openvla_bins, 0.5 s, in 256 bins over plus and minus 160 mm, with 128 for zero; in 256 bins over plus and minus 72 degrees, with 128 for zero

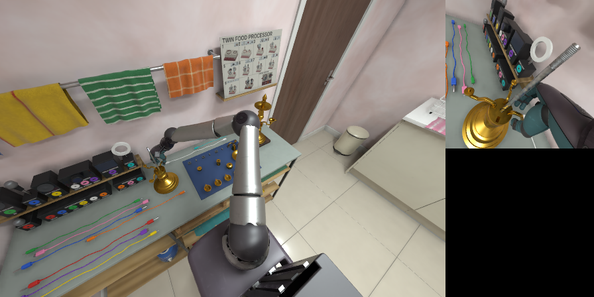R -350 79 835, -3 74 67, -96 -21 18, 25, tips 15 27 125, 24 66 126, 6 67 126, -10 41 66, -21 40 59. Base. Camera 1656, 0 -68 -74

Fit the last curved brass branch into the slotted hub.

144 98 111 128 131 131 65 128 128 128 128 128 128 128 128 128 128 128 128 128 128 128 128 128 128
